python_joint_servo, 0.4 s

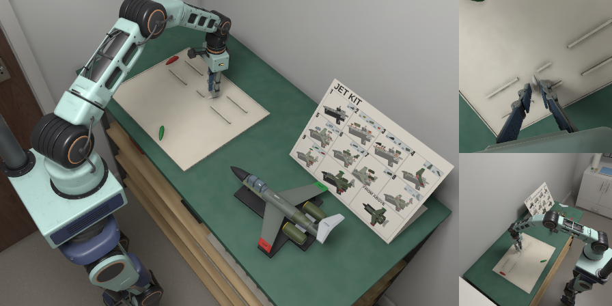R joints -20 62 -5 67 9 55 26, 610 188 48, -7 2 -100, 25 97 0, 23. Torso joints 456. Base. Camera -74 -754 1203, 38 47 -80, 78 -62 0
arm.servo_j([-0.347, 1.081, -0.096, 1.172, 0.152, 0.959, 0.459])
arm.gripper.move(0.023)
torso.move(0.456)
base.move(0.000, 0.000, 0.000)

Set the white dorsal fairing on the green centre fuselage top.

arm.servo_j([-0.316, 1.163, -0.076, 1.061, 0.167, 1.043, 0.443])
